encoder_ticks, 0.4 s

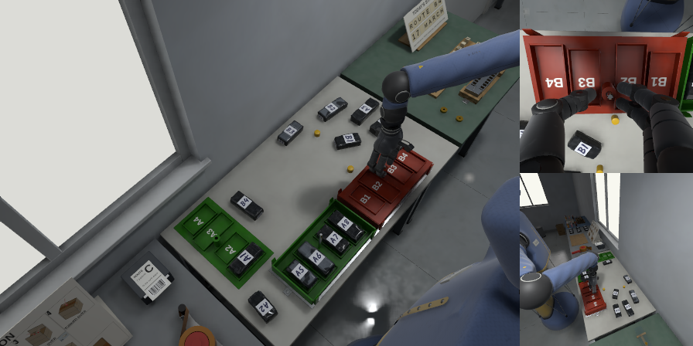R joints 105 62 -122 122 -73 3 55, 558 -391 112, -13 2 -99, -6 100 3, 34, tips 0 -29 177, 15 27 178, -15 28 178. Torso joints 755. Base. Camera 153 425 1402, 44 -31 -84, -64 -76 -6
3244,2750,656,3439,1215,2078,2669,34,0,-29,177,15,27,178,-15,28,178,755,0,0,2048

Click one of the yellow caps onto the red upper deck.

3262,2734,665,3431,1205,2091,2673,35,0,-29,177,15,27,178,-15,28,178,758,0,0,2048
